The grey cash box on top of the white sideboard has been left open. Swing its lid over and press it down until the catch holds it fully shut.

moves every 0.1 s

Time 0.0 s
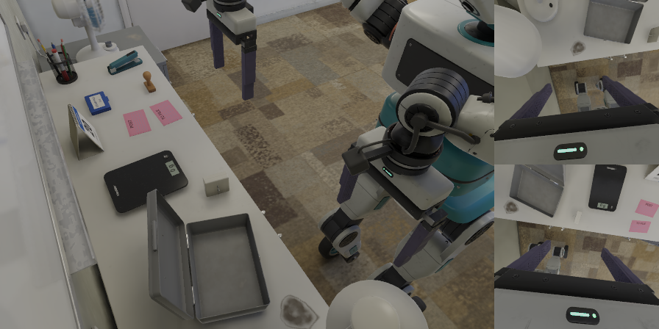C549 R493626425500600500451500587128e525571492 L553635333500600500451500587128e614579291

R500500500500500500460
R497504492500496503460
R492509480500490507460
R489512472500487509500
R488512470500486510500
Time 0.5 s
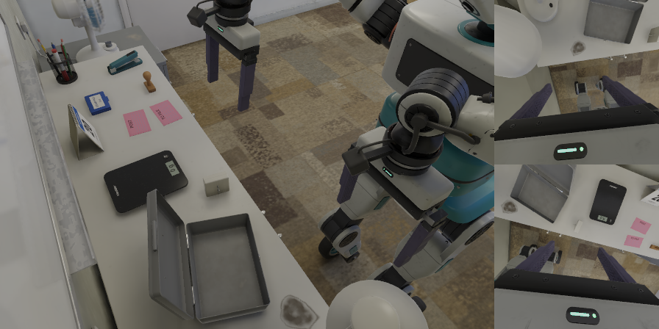C549 R489630416490599500438494579099e523570487 L553635333500600500451500587128e614579291

R488512471499486510461
R488512471499486510500
R487513471499486510500e496498484
R488513470499486510500
R488512470499486511500
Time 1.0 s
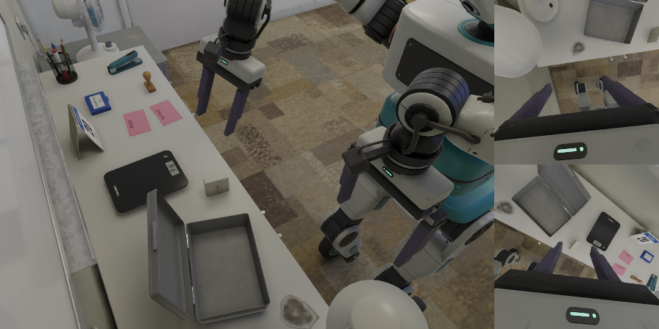C549 R482637399472596494422480559070e520570477 L553635333500600500451500587128e614579291

R488512470499485510500
R488512471499485510500
R488512471499486510500
R488512470500486510500
R488512470500486510500
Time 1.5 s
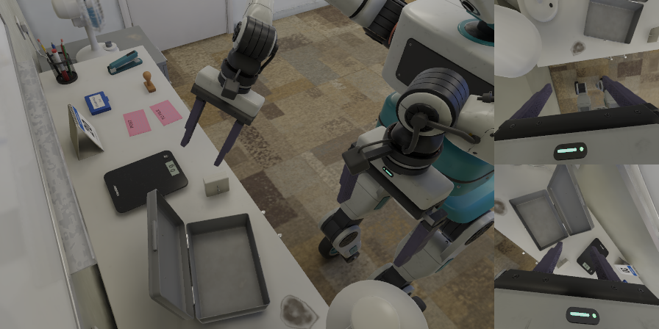C549 R475644383457589484413465536070e517573468 L553635333500600500451500587128e614579291

R488512471499486510500
R488512471499486510500e497505486
R489512470499486510500
R489512470499486510500
R488513471499486511500
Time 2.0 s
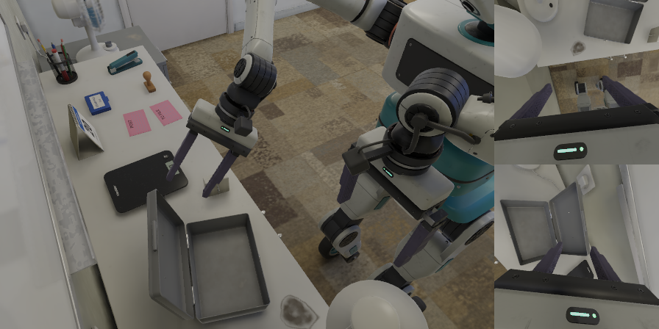C549 R469651366447579470415448512070e514577459 L553635333500600500451500587128e614579291

R487513472499486510500
R487513472499486510500
R487514472499486510500
R487515473500486510500
R486516475500486510500
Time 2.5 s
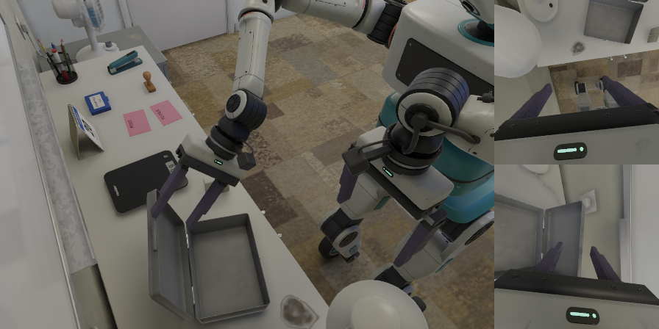C549 R461659350443569455426433490070e512585451 L553635333500600500451500587128e614579291

R489512483499489508500
R495505493
hold
hold
R498502500
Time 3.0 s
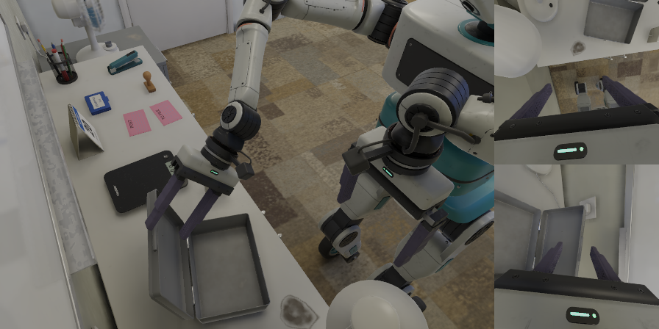C549 R459662347443566450431429486070e511588449 L553635333500600500451500587128e614579291

R489511498e502500490
R480521495e503504481
R478522494e503507479
R481520496e503507481
R488515498e502507488
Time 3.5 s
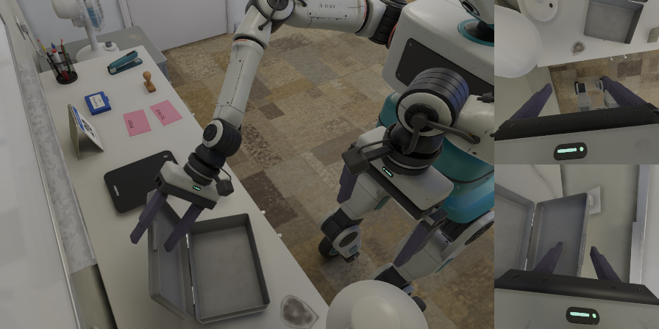C549 R450672345443566450431429486070e513591440 L553635333500600500451500587128e614579291

R496513499
R504510501
R512507502
R518501504502501500500
R522496505503503500500
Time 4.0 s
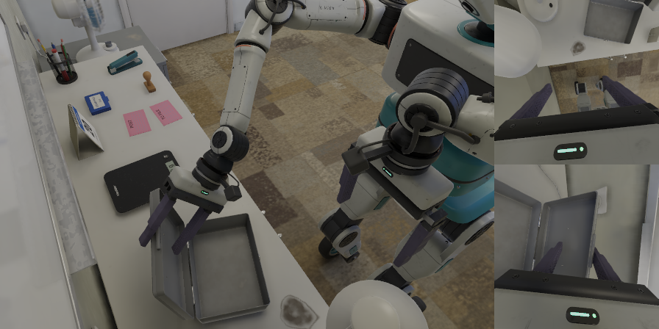C549 R455675346442566452431429486071e512592440 L553635333500600500451500587128e614580291

R530495506503504500500
R538495507504504500500
R545497509506504499500
R549500509507505499500
R549506510507506499500
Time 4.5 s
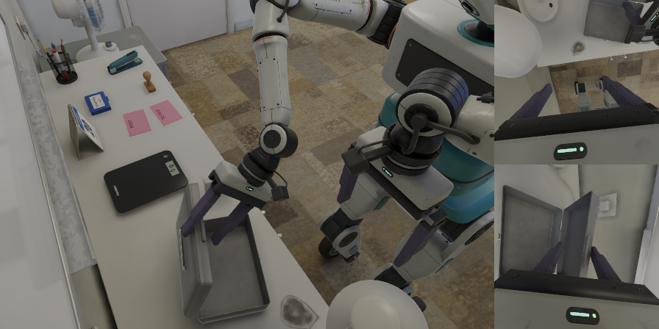C549 R478673351438570464430431486070e515584438 L553635333500600500451500587128e614580291

R548514510508507499500
R541525508509508499500
R533534506509508499500
R523535505508506499500
R516532504506505499500
